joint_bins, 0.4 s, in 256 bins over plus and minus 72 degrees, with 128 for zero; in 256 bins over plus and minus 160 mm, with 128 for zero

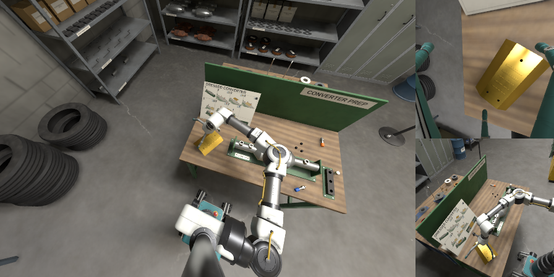R joints 94 0 -95 72 -90 64 6, 555 271 71, 15 34 -93, -38 -85 -37, 175, tips 0 -124 183, 107 61 183, -107 62 183. Torso joints 306. Base. Camera 98 24 991, 41 19 -89, 41 -91 0

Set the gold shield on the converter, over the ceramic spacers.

125 127 126 127 126 125 128 255 128 128 128 128 128 128 128 128 128 128 128 128 128
